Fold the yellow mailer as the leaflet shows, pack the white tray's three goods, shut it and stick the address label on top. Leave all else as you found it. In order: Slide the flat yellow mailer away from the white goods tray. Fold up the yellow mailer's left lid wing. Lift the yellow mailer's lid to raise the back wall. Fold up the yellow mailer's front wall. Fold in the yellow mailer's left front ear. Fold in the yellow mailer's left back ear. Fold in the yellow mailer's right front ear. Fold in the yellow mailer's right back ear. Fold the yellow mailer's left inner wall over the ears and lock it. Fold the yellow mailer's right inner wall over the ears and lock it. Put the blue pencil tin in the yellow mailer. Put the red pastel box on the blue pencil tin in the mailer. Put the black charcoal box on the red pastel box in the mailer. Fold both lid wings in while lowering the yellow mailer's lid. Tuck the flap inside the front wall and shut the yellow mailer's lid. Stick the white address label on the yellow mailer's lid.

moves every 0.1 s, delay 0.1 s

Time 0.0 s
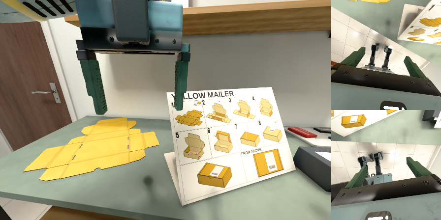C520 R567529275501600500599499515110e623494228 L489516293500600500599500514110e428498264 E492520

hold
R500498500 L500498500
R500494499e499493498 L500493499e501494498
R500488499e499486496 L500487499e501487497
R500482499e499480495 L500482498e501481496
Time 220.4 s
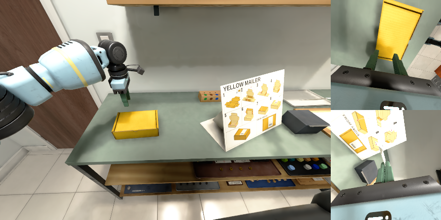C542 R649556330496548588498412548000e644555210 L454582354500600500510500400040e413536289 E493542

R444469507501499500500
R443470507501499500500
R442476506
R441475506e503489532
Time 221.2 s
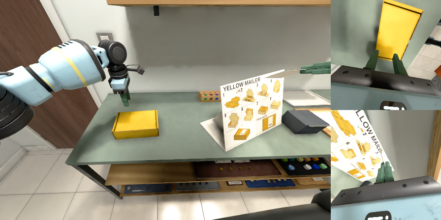C542 R599534335496547588498412547000e646545236 L454582354500600500510500400040e413536289 E493542

R438484505
R437490504
R436495503e477473553
R436501502e473472550
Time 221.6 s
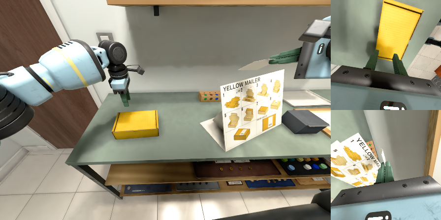C542 R572529337496547588498412547000e638534259 L454582354500600500510500400040e413537289 E493542

R437505501
R437510501499500500500
R438512501
R440516501e454485543
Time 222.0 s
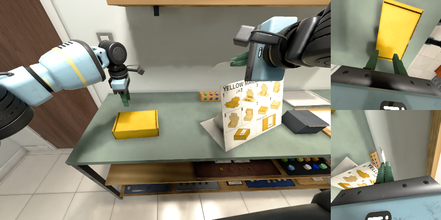C542 R545532337496547588498412547000e621525281 L454582354500600500510500400040e413537289 E493542

R442521502500499500500e453490538 L502499501
R445526503e451497535 L510492505
R447530504499499501500e451502531 L517487509
R451533505 L514490508
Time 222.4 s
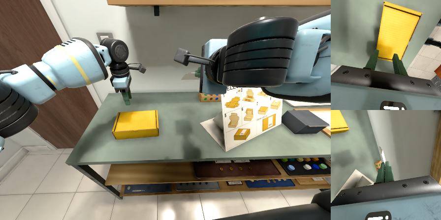C542 R520543339495547588498412547000e600522296 L458579356501600500510500400040e418535290 E493542

R453535506500498500500 L506496503500500501500
R453537505
R453537505
R454537506500499500500e454517513
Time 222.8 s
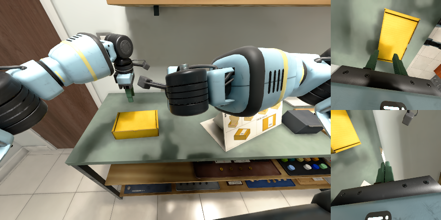C542 R500558341494547588497412547000e579529305 L459578357500600500510500400040e421534291 E493542

R455536506500498500500e457516509
R456535505
R457534504
R460530503499499501500
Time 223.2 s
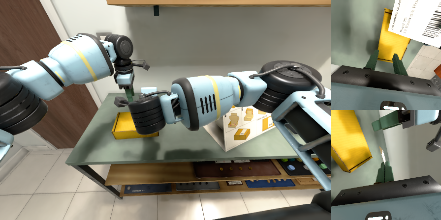C542 R480574344493547588496412546000e560537308 L459578357500600500510500400040e420534291 E493542

R463526502
R465523502e466513496 L500500500
R468521502
R480512501
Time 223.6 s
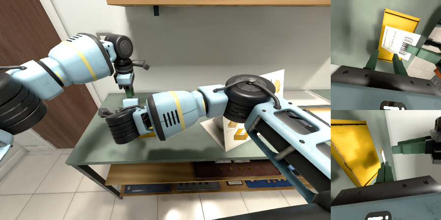C542 R465584345492547588496412547000e544544307 L459578357500600500510500400040e421534291 E493542

R494505500
hold
hold
R500499500
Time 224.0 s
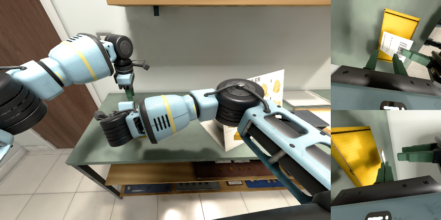C542 R463585345492547588496412547000e543545306 L459579357500600500510500400040e420534291 E493542

hold
L499500501
R500499500 L498500501
hold
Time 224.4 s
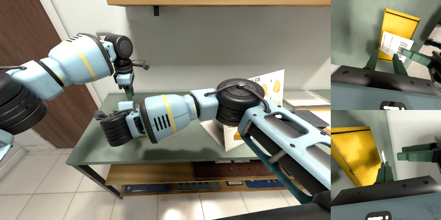C542 R463585345492547588496412547000e543545306 L459579357500600500510500400040e420534291 E493542

hold
hold
R500506501 L501508499
R501512501 L502515498
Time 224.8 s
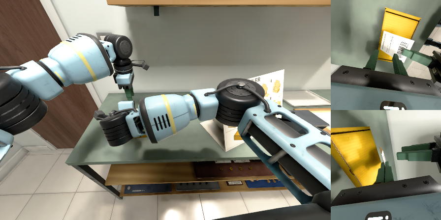C542 R463586345492547588496412547000e543546306 L459580357500600500510500400040e420535291 E493542

R501516499 L503518497
R501516497 L503517497
R501517493 L503517497
R501516491 L503517497
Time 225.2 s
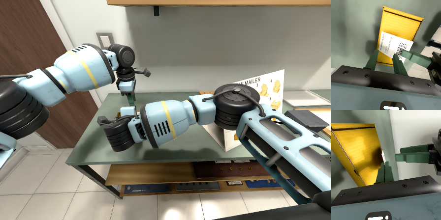C542 R464593344492547588496412547000e543550306 L460587356500600500510500400040e418539291 E493542

R500516491 L503517497
R500516493e496506499 L502517497
R501516495500501500500 L503517497
R501513497 L503517497
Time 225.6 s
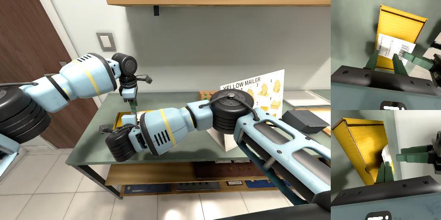C542 R464599340492547588496412547000e541553306 L461595354500600500510500400040e417543291 E493542

R500508498 L502509499
hold
R500500500 L500500500
hold
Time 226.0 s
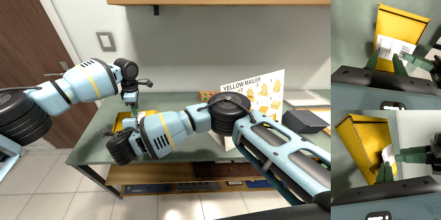C542 R464601340492547588496412547000e541554305 L462597354500600500510500400040e417545291 E493542

hold
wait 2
R500501500
hold
hold
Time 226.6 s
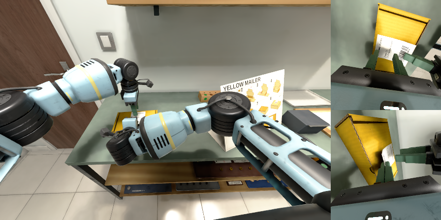C542 R464602340492547588496412547000e541554305 L462597354500600500510500400040e417545291 E493542

hold
R500500500500500500512 L500509500e500501500
L500518500
L500520500
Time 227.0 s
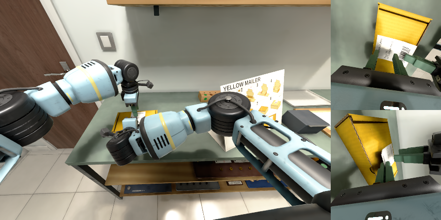C542 R464602340492547588496412547012e541554305 L461601354500600500510500400040e417546291 E493542

L500517500
L500512500
R501499498 L500510500
R502498488 L500507500
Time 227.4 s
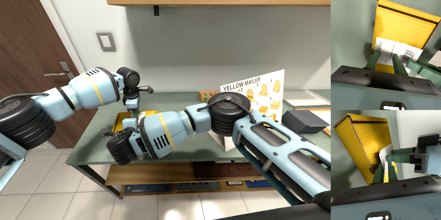C542 R464602340492547588496412547012e541554306 L462606354500600500510500400040e417548291 E493542

R503496478
R509493478497500500500
R518491483494500500500 L500505499
R529489493490501500500e529488507 L500498497
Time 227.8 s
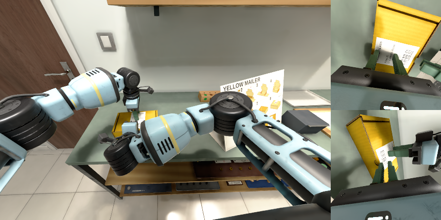C542 R469599331492551586496414551012e544554307 L462606354500600501510501400040e417549291 E493542

R536488501487501500500 L501491493
R540486504486501500500 L502490485
R540486503486501500500 L502495478
R540486504486501500500 L501502480
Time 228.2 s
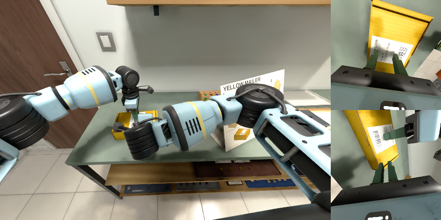C542 R485593331493567574497426567012e563549309 L462603348500600500510500400040e412547289 E493542

R537487504486501500500 L500507486e489500496
R523493503491501500500 L501511493
R508498501 L501511497
L500508499
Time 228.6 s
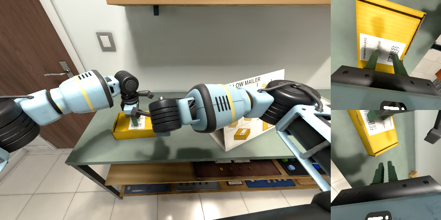C542 R495590332494576564498435576012e575546308 L462606344500600501510501400040e409548288 E493542

L499506499
L499506499499501500500
hold
hold
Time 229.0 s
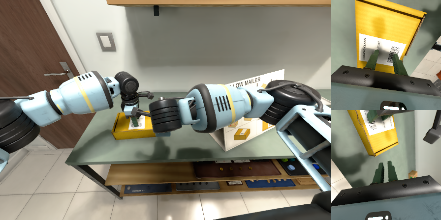C542 R495590332494576564498435576012e575547308 L463606344500600502509502400040e409548288 E493542

hold
hold
R507495503494502500540e506493499 L498490499498500500520
R513491505487504500540 L495475497
R516488505485505501540 L484467492
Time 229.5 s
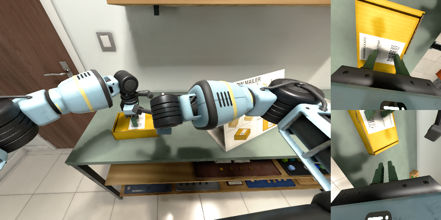C542 R498588333496582557501443582028e577544307 L462601343500600500509500400060e408545288 E493542

R516489503485505501532 L471471485
R516488504485505501500 L461475481e463487481
R515488504485505501500 L458477479e461488477
R516489504485506501500 L458479478e463490475
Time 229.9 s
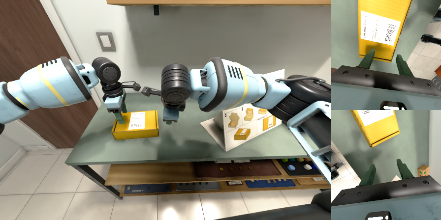C542 R505583335498593538508462592060e582542306 L447590336500600500509500400060e393540280 E493542

R516489504485506501500 L458479478e465490473
R516488503485505501500 L457480479
R514489503486504501500 L460481480
R508493502491503501500 L475489487
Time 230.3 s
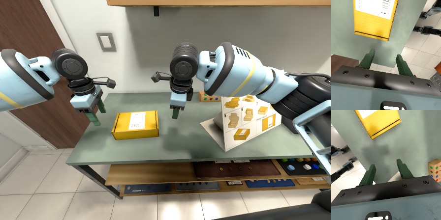C542 R512578336498599516516484597060e585541306 L429581327500600500509500400060e379538269 E493542

R503498501497501500500 L492496496
hold
hold
hold
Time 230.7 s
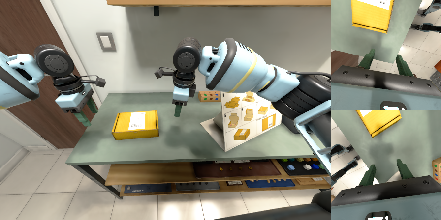C542 R512578337498599514517487598060e585541306 L427580326500600500509500400060e377537267 E493542

hold
hold
R500501500
hold
hold
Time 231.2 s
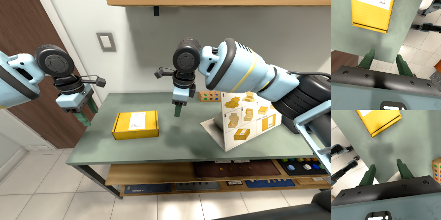C542 R512578337499599514517487598060e585541306 L427580326500600500509500400060e378537267 E493542

hold
hold
hold
hold
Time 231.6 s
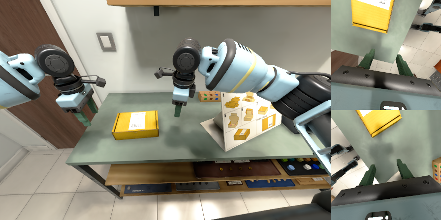C542 R512578337499599514517487598060e585541306 L427580326500600500509500400060e378537267 E493542

hold
hold
hold
hold
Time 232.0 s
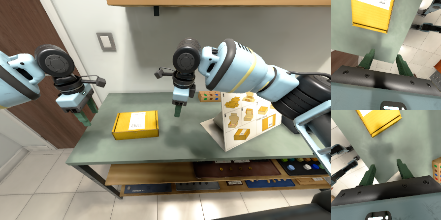C542 R512578337499599514517487598060e585541306 L427580326500600500509500400060e378537267 E493542

done
